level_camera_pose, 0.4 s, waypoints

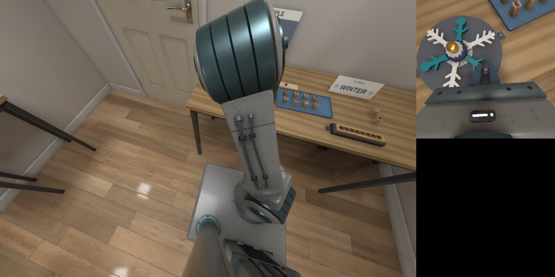R 245 566 466, 41 77 49, 77 0 -63, 14. Base. Head 14 63. Camera 1407, 0 89 45, 100 0 0
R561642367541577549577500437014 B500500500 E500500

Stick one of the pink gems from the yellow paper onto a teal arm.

R561643367541577549577500437000
